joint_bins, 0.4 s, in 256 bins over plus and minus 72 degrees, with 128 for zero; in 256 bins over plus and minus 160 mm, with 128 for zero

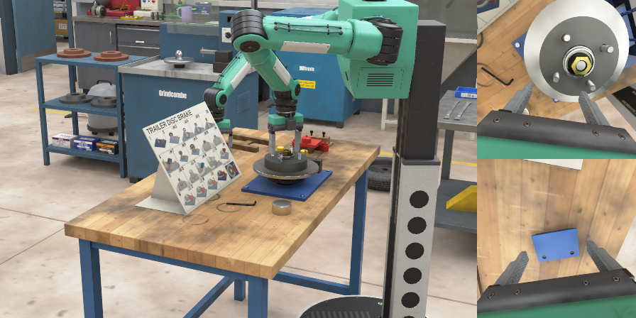R joints 77 42 -115 87 80 -55 -35, 588 -285 37, 1 1 -100, 100 -9 1, 104. L joints 98 14 -131 129 69 -55 -127, 339 61 146, 0 1 -100, -91 -41 -1, 82. Torso joints 837. Base. Camera 488 2236 806, 0 -95 -30, -100 0 0

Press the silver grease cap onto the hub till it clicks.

127 128 128 127 128 128 128 241 116 152 132 131 118 118 164 190 130 128 128 128
